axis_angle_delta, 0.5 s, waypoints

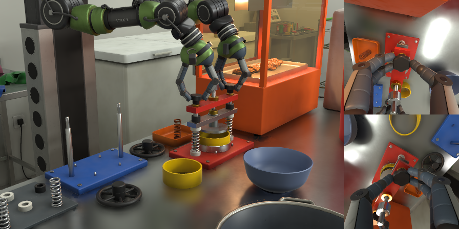R 571 -28 198, -1 0 -100, -82 -57 1, 28, tips 0 -24 145, 12 20 146, -12 21 146. L 571 142 196, -1 1 -100, 100 8 -1, 28, tips 0 24 145, 12 -21 147, -12 -21 146. Base. Camera 1282 -932 488, -63 72 -29, 75 66 0

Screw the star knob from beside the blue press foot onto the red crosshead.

right position: 0.0 0.0 0.1; rotation: 0.00 -0.01 1.00 39.9; gripper: 3.6; thumb: 0.0 -0.4 0.0; index: 0.0 0.3 0.0; middle: 0.0 0.3 0.0
left position: 0.0 0.1 0.0; rotation: 0.00 -0.01 1.00 39.9; gripper: 3.6; thumb: 0.0 0.4 0.0; index: 0.0 -0.4 0.0; middle: 0.0 -0.5 0.0
base: 0.0 0.0 0.0
